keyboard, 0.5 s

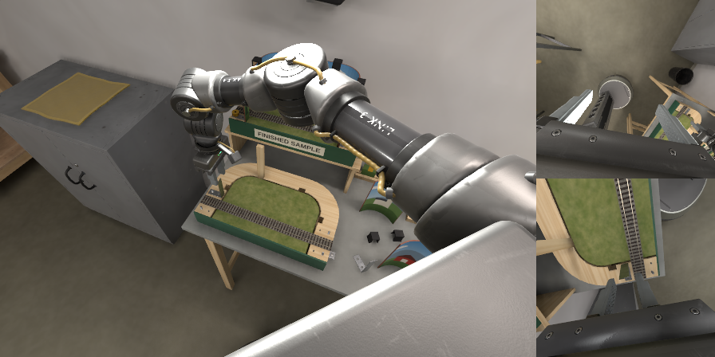R -149 598 477, 0 100 0, -37 0 -93, 34. L -478 270 25, 1 100 0, 21 0 98, 110. Base. Head -23 52. Camera 768, 0 79 62, 100 0 0

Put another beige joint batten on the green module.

R> d11 s86 q4
